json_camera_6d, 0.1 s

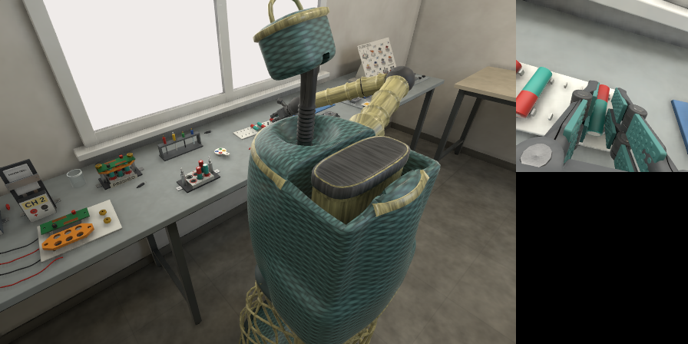R 105 -316 1728, -44 11 89, 82 -35 45, 20. Base. Camera 1637, -3 -82 -58
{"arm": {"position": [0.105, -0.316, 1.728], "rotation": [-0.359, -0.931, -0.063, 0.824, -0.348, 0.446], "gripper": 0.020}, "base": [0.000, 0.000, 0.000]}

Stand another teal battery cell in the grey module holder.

{"arm": {"position": [0.105, -0.320, 1.725], "rotation": [-0.360, -0.931, -0.063, 0.824, -0.349, 0.446], "gripper": 0.000}, "base": [0.000, 0.000, 0.000]}
